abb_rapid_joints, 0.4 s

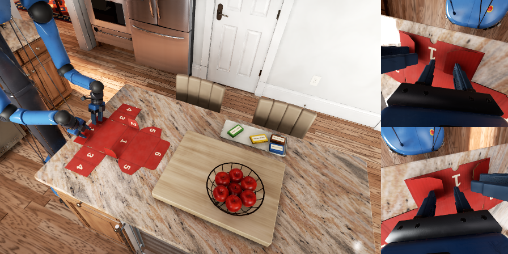R joints -14 -5 106 21 -95 17, 394 -55 35, 0 37 -93, 0 93 37, 45. L joints -14 -5 106 22 -95 18, 394 51 34, 0 -38 -93, -1 93 -38, 46. Torso joints 830. Base. Camera 1285 -668 1123, -23 63 -75, 92 38 4
T_ROB_R: MoveAbsJ [-13.8,-5.1,106.4,21.3,-95.3,16.7], vmax, fine, tool0;
T_ROB_R: g_MoveTo 44.8;
T_ROB_L: MoveAbsJ [-14.3,-5.1,106.2,21.5,-94.8,17.8], vmax, fine, tool0;
T_ROB_L: g_MoveTo 45.6;
Set_torso [830.1];
Set_base [0.0,0.0,0.0];

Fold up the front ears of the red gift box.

T_ROB_R: MoveAbsJ [-13.7,-5.1,105.9,21.4,-94.8,16.4], vmax, fine, tool0;
T_ROB_R: g_MoveTo 45.0;
T_ROB_L: MoveAbsJ [-14.5,-5.0,105.7,21.3,-94.4,17.8], vmax, fine, tool0;
T_ROB_L: g_MoveTo 45.8;
Set_base [-0.2,0.0,0.0];
